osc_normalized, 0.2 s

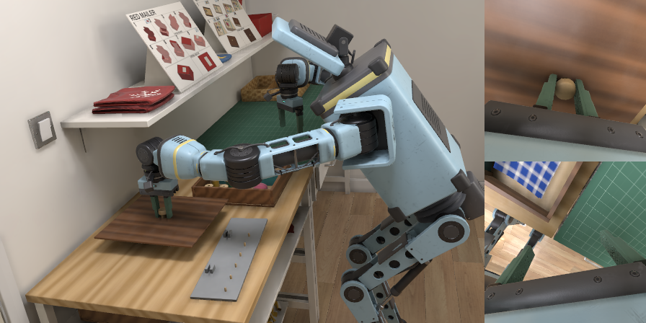R 367 -182 159, 1 1 -100, 71 -71 0, 110. L 661 367 69, 1 0 -100, 100 -3 1, 29. Base. Camera -38 1553 749, 31 -87 -37, -95 -29 -11

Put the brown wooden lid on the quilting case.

[0.000, 0.000, 0.000, 0.000, 0.000, 0.000, -1.00, -0.090, -0.002, 0.070, 0.000, 0.000, 0.000, 1.00, 0.000, 0.000, 0.000]
